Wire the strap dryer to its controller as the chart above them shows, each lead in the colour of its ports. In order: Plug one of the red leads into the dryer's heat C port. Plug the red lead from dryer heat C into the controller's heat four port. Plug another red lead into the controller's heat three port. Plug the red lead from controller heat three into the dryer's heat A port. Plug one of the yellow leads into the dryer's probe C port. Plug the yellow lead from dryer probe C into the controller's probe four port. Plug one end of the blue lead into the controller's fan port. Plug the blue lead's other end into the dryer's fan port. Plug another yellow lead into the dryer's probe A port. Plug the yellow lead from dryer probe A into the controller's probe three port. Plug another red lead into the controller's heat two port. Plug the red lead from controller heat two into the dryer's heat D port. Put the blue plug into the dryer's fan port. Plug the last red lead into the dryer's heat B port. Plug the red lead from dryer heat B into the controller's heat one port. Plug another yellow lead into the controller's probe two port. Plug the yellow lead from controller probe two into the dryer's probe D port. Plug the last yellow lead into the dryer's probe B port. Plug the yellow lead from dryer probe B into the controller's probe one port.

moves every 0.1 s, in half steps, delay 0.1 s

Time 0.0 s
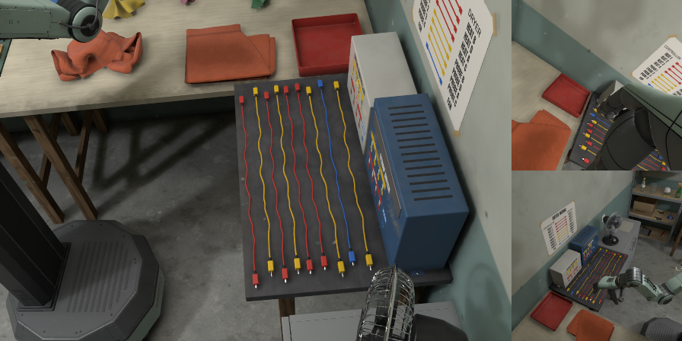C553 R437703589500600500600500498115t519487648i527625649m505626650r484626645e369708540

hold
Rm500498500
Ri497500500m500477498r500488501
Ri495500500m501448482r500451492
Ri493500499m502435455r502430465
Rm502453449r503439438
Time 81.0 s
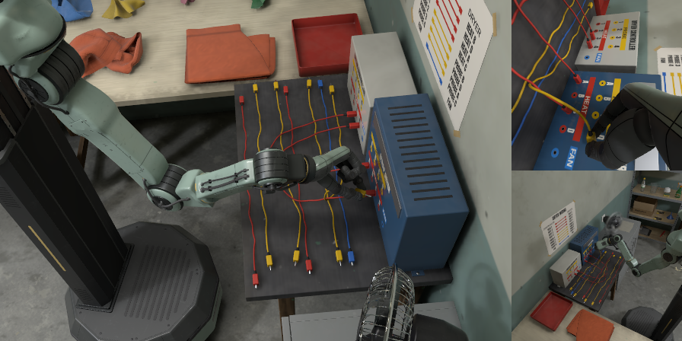C553 R542768440572564473535500594000t519543649i522570650m509554575r486551567e426774450

R498512534500462500500
R501508529500464500500
R505508522502466501500
R510504515502470501500
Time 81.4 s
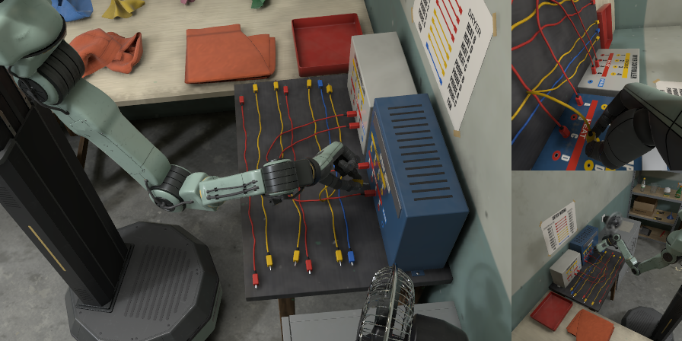C553 R542770448577564494508500600000t519543649i522570650m509554575r486551567e430771447

R511502509502476501500
R515500507500486500500t504515495i502486495
R516500505t504514496i502488496
R510500503t503508498i501493498
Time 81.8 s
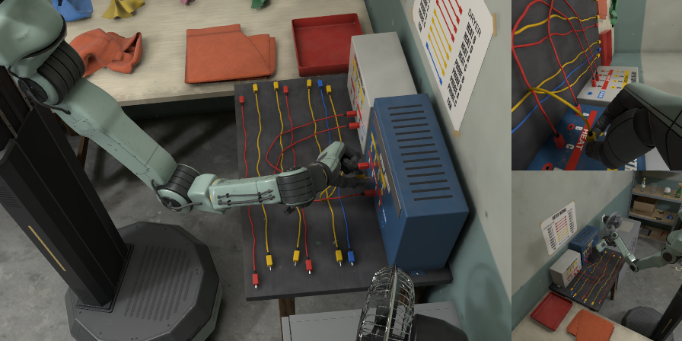C553 R545770451577564506493500600000t519543649i522570650m509554575r486551567e435767445

hold
hold
R501500498
R507502500500496500500t502513496i501489496m500500501
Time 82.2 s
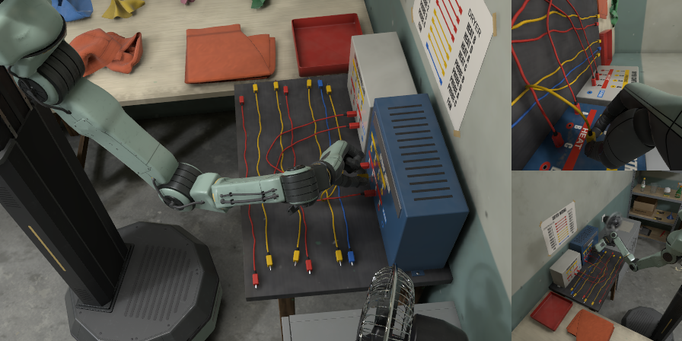C553 R546771451577564506493500600001t520542649i522571650m509554575r486551567e435767445

R514504499500492500500t503514496i502487496
R514504499t503515495
R512502500
R509500501
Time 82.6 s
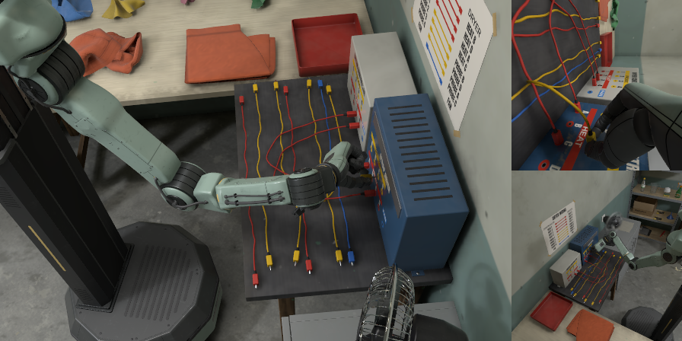C553 R548771451577564508489500599000t520543649i522571651m509554576r486551567e438765444

R506498501499500497500
R507500500
R507502500501500498500t502515495i502484495
R507502500t502518494i502481493
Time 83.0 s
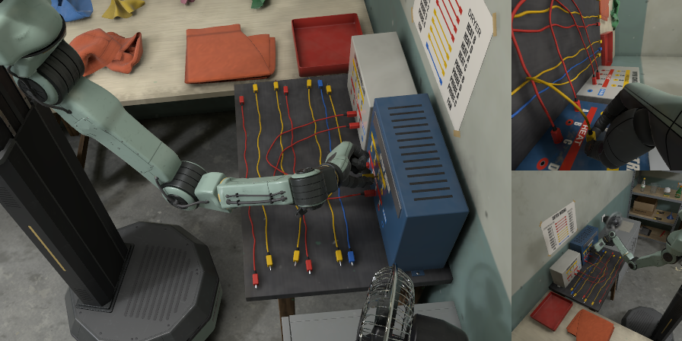C553 R550771451577563509489500599000t521544648i522571651m509554576r486551567e438765444

Rt502520493i503479492
Rt503523491i504476491
Rt503526489i505474489
Rt504529488i506471488
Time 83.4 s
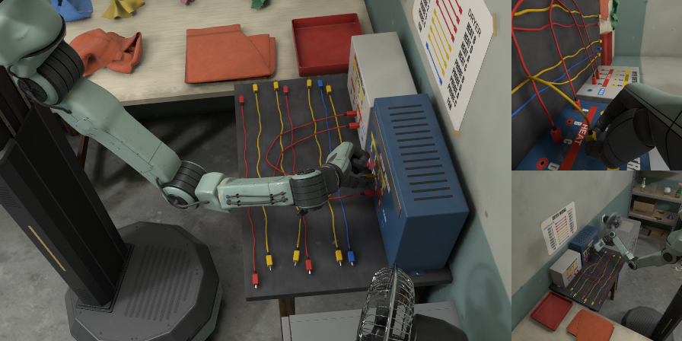C553 R550771451577563509489499599000t521544648i521571650m509554576r486551567e438765444

R510500499
R513500498
R512500500t504528488
R512500500
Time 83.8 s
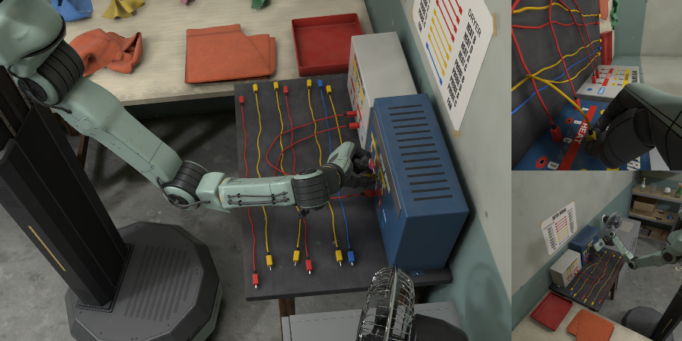C553 R551771451577563509489499599000t520544648i521571650m509554576r486551567e439764444

R510502499499502497500
R510502499
hold
R510502499500500500500
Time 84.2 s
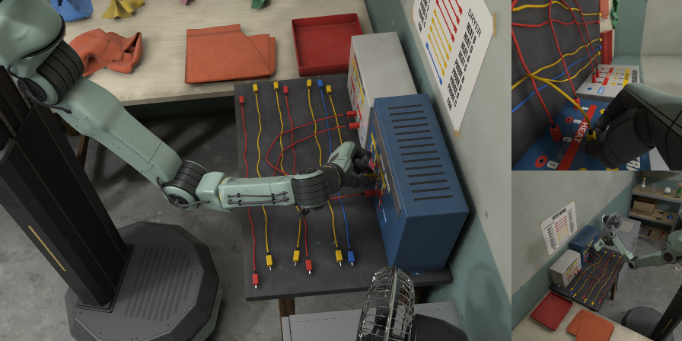C553 R551771451578562509489500599000t521544648i521571650m509554576r486551567e439764444

hold
hold
R513504498500502496500
R515504498500502493500
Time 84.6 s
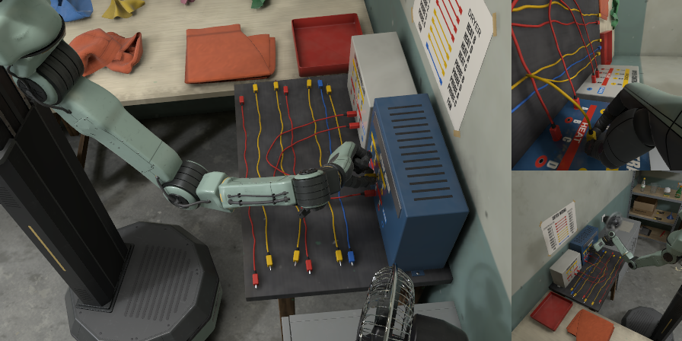C553 R551771451578563509489499599000t521544648i521571650m509554576r486551567e439764444

R518504497t502527488
R520504498
hold
hold
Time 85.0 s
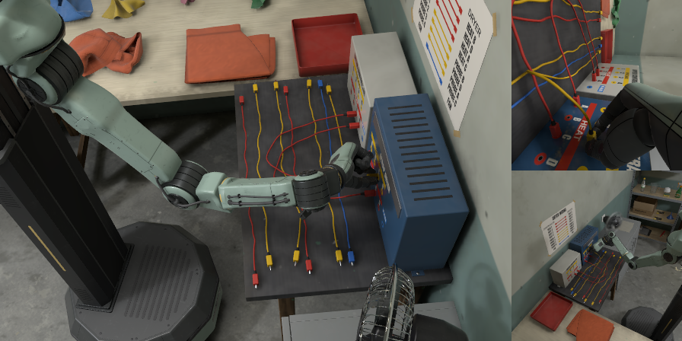C553 R552771451579561509489500599000t520545648i521571651m509554576r486551567e439764444

R510502499t501514496i503484495
Rt501500500i500499500
R507504500501500498500t500499500i500501500
R504504500
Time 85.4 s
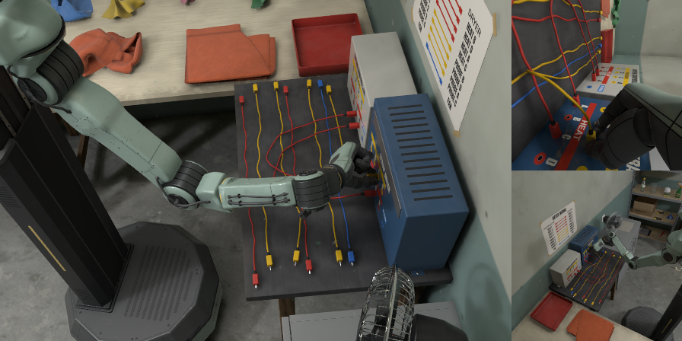C553 R552771451580560509489500599001t521544648i521573651m509554576r486551567e439764444

R502502501t499499500i500500499
R499498502t499498500i500500499
R495488501t499495500i499503499
R489474503500502500500t499495500i499504500
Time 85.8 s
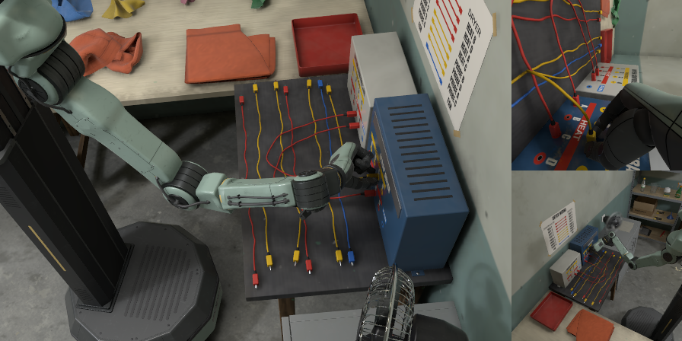C553 R552770451580560509489500599004t521541648i521574650m509554576r486551567e438765444

R481466508499508509500m500500501r500500501
R478468513499516518500i500501500m500501504r500498506
R479474520498520522500i500499500m499500506r500499506
R476480528499522525500m499499505r500499506
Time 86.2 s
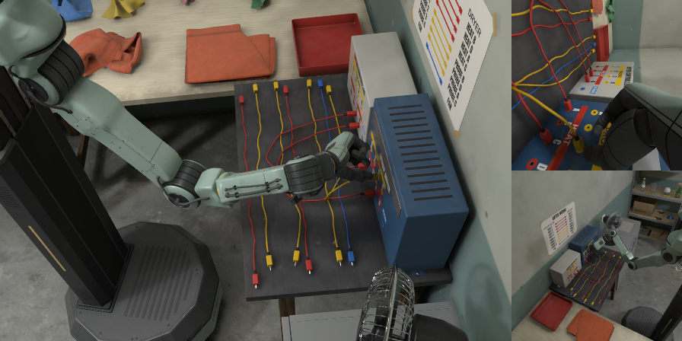C553 R547764454573568500500500600009t520538648i521577650m508554580r486550572e439765447

R474486531501524526500m499498508r500499506
R472492535502524527500t499499501i500499500m500499506r500499505
R472498539503524525500m500500506r500499504
R473504545505524526500
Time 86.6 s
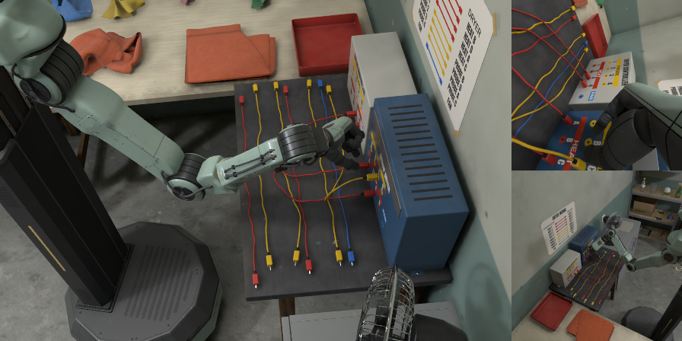C553 R540762461557581489519500598009t519537649i521576650m508552587r487549578e440765452

R474510547505524526500m500500502
R476512551506524525500
R477516554509522524500
R478520557511522525500
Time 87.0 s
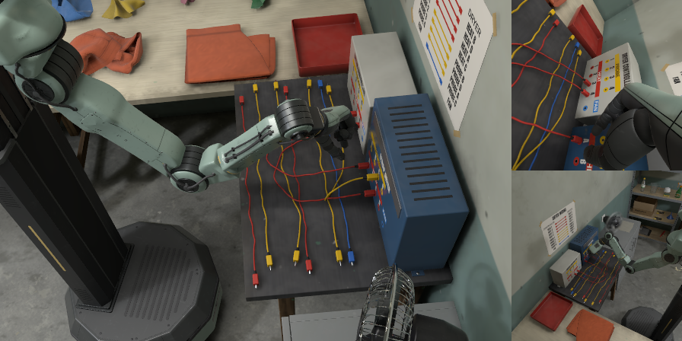C553 R534766472537592485536501593009t519536649i521576650m508552589r487549579e440766459

R479520558511524525500
R481522559512524523500
R484524561513524522500
R487524560514524523500
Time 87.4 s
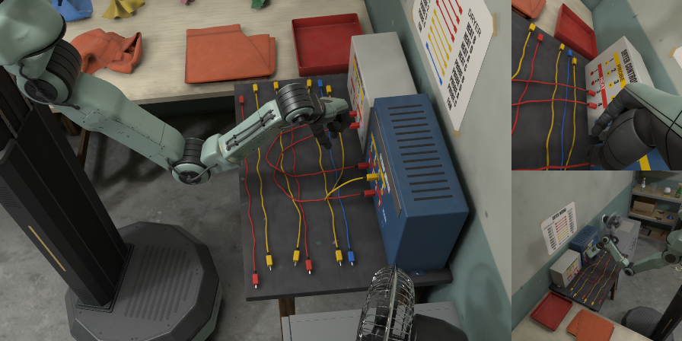C553 R529771485517598488553501585009t519536649i521576650m508552589r487549579e440767466

R489524561515524521500
R492524563515522521500
R495524562516522519500
R498522562517524518500
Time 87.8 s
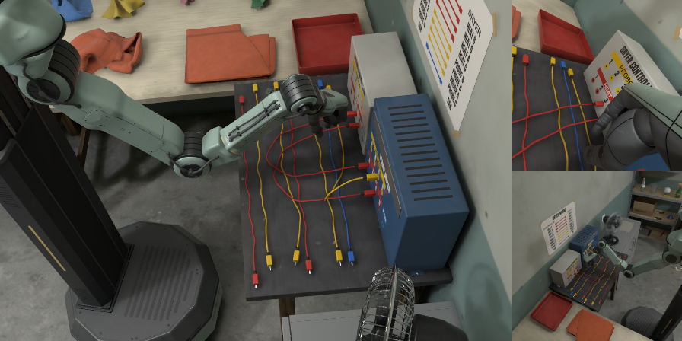C553 R526777500499600498567502574009t519537649i521576650m508552589r487549579e439767471

R499522560519524519500
R500522558520524517500
R504520559521524515500
R505518557521524515500
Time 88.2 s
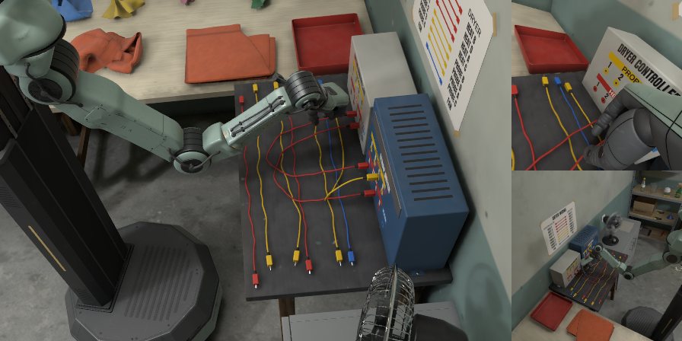C553 R526781514486598514580503560009t519537649i521576650m508552589r487549579e438768475

R507518554522524513500
R509518550522524511500
R512516549523526512500
R514514546523526512500
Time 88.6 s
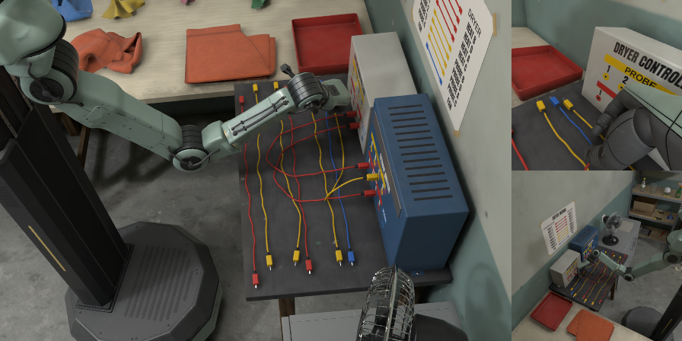C553 R527785527480592534590503544009t519537649i521576650m508552589r487549579e436769477

R515514542523524509500
R514514539525524508500
R514512534526526507500
R513512529526526504500
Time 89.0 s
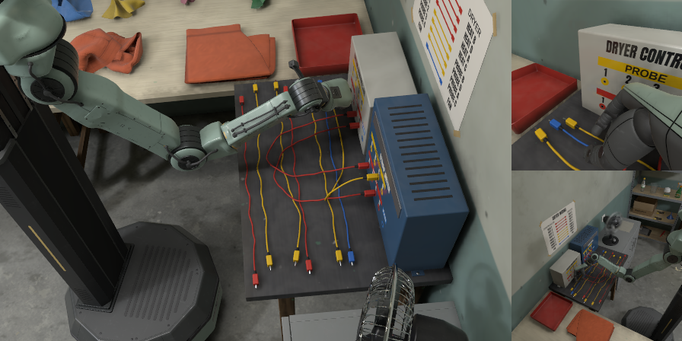C553 R531788536481582554596504527009t519537649i521576650m508552589r487549579e434771478

R513512524526526504500
R512514519526524504500
R512510512522520502500
R508510507516516500500
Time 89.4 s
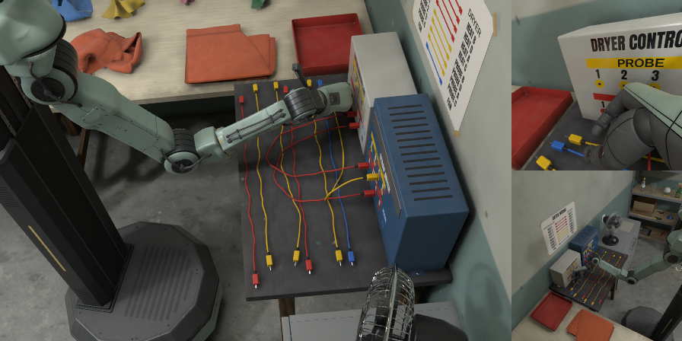C553 R534790541490570570599503511009t519537649i521576650m508552589r487549579e428774478

R507510504509512501500
R507508504504506500500
R503504502
Rr500500501
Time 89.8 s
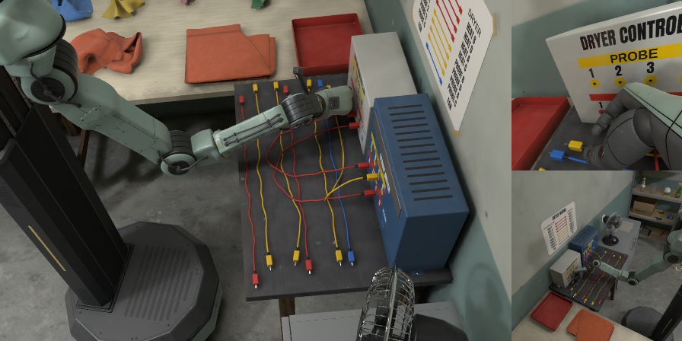C553 R535791542494567574600503506009t519537649i521576650m508552589r486548579e427775478

hold
R500502500
R501502503
R502504513
R501506526
R498512538503498499500
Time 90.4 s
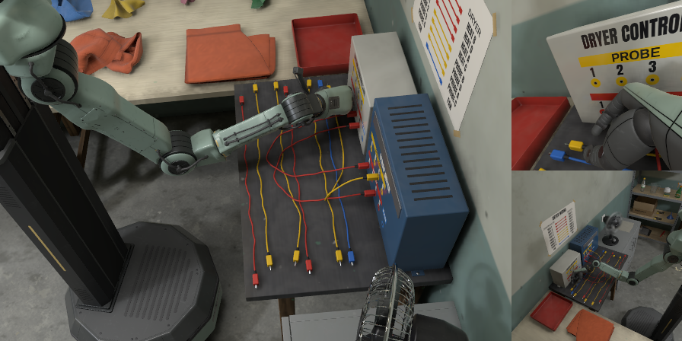C553 R535792544493567574600503506009t519537649i521576650m508552589r486548580e427775479

R498520543
R499522532
R500520519
R500518507
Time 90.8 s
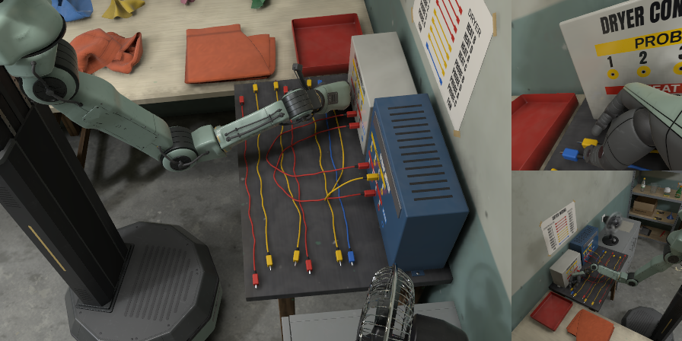C553 R535796552493566574600503507009t519537649i521576650m508552589r486548580e427774482

R499514502
R499512502
hold
hold
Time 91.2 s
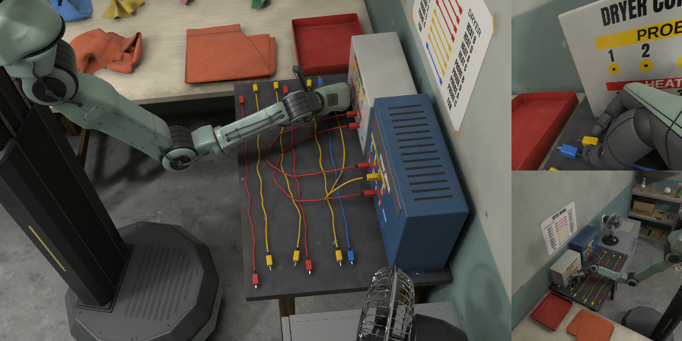C553 R535797552493566575600503507008t521537649i521576650m508552589r486548580e427774482

Rt498504500i500496500
Rt498506500i501494500
Ri501494500
Rt498502499i501494500
Ri501494500
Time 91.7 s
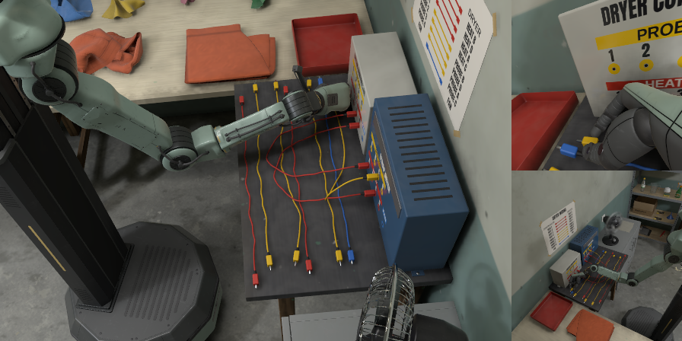C553 R535797552493566575600503507004t522539650i522570651m508552589r486548580e427774482

Rt498510498i501493498m500500499r500500499
Rt499517496i502487495m500500496r500500496
Rt500523493i503482492
Rt499523493m500500496r500500496
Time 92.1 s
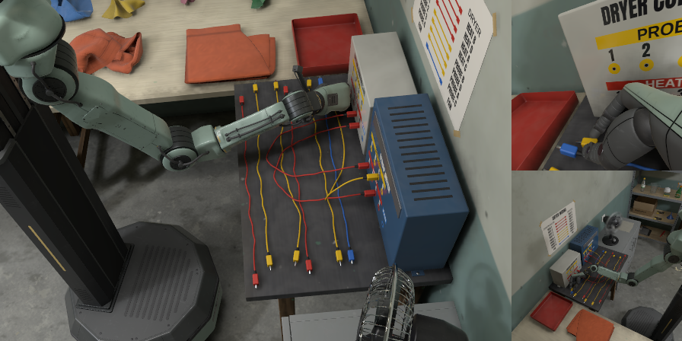C553 R535797552493566575600503507002t522539650i522568650m508552588r486549579e427774482

Rm500500496r500500497
Rm500500496r500500497
Rm500500496r500500497
R501502503m500500496r500501497
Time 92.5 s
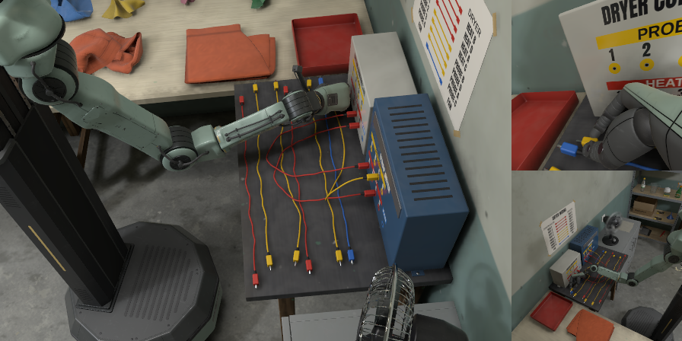C553 R535797553493566575600503507001t522540650i522568650m508553582r487549574e427774482

R502492501
R501482498498508499500m500500497r500501497
R498474492498520499500
R494472487501528498500m500501497r500501497
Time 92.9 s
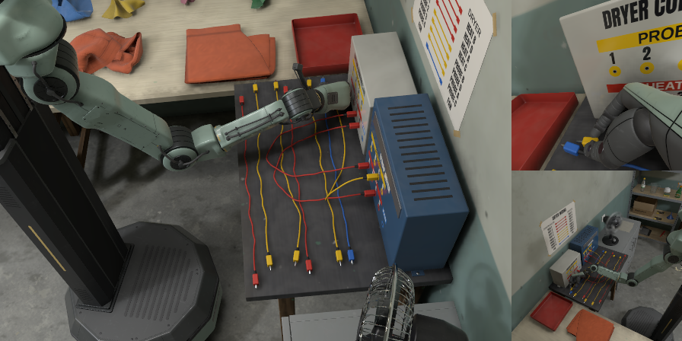C553 R535795552496567574600503502000t520542649i522569650m508553578r486550570e425776482

R495474481501532498500
R498476476500534500500
R498480473500536500500r500501499
R498482468498536499500
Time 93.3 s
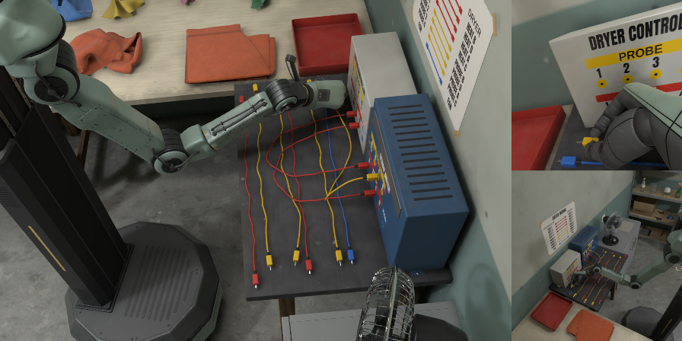C553 R535789547515566573597503477000t520542649i522569650m508554576r486551568e417779483

R497482466498534499500
R496484460500536500500
R496486460500536500500
R495484457498536499500
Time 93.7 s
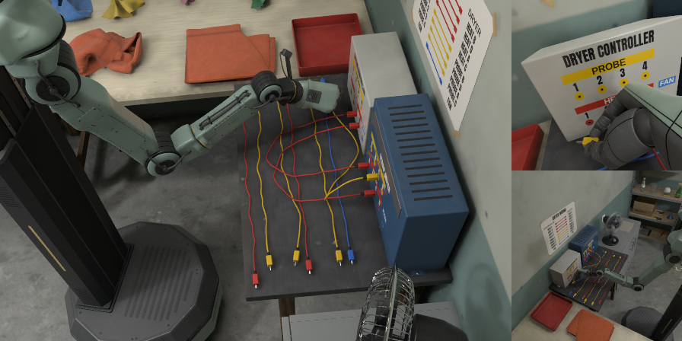C553 R535785539535566566587502451000t520542649i522569650m508554576r486551567e413781483

R495484457498536499500
R495482457499536502500
R496480456499536502500
R497480458498536499500
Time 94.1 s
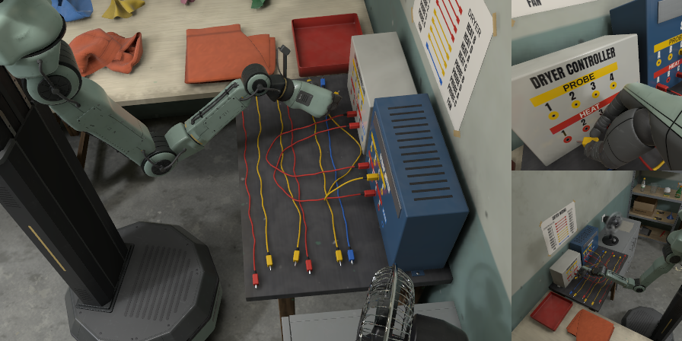C553 R535782530550566556573502432000t520542649i522569650m508554576r486551567e411782484

R497480458498534499500
R498478461499536502500
R500476465499536502500
R504478467499536502500
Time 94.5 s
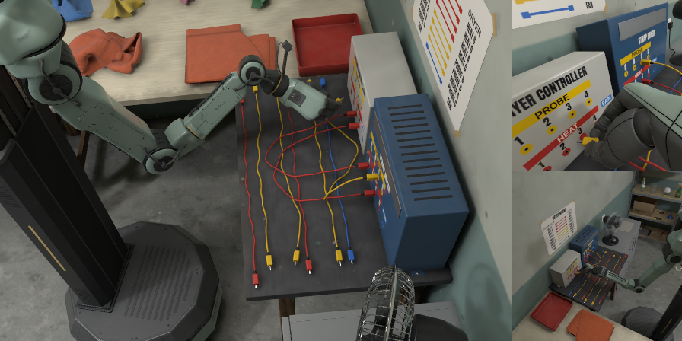C553 R535777520563566540552502415000t520542649i522569650m508554576r486551567e412781486

R506482471499536502500
R508484475497536501500
R511486478497536501500
R513490487499532502500
